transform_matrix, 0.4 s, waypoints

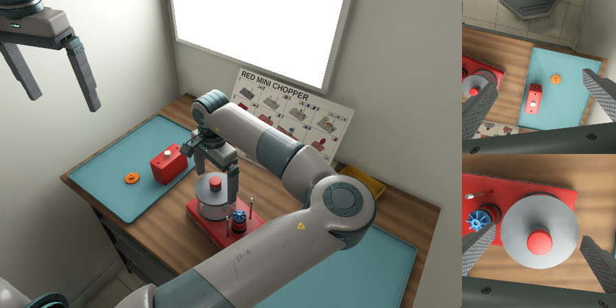R 550 -269 146, 0 -1 -100, 54 84 -1, 128. L 435 0 461, 0 0 -100, 0 100 0, 128. Camera 48 -456 803, 68 19 -71, 27 -96 0
right matrix: -0.840 0.543 -0.005 0.550 0.543 0.840 -0.006 -0.269 0.001 -0.008 -1.000 0.146; gripper: 0.128
left matrix: -1.000 0.000 -0.003 0.435 0.000 1.000 0.001 0.000 0.003 0.001 -1.000 0.461; gripper: 0.128

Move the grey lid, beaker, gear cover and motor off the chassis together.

right matrix: -0.840 0.543 -0.002 0.550 0.543 0.840 -0.004 -0.269 -0.001 -0.005 -1.000 0.118
left matrix: -1.000 0.000 -0.002 0.435 0.000 1.000 0.000 0.000 0.002 0.000 -1.000 0.461
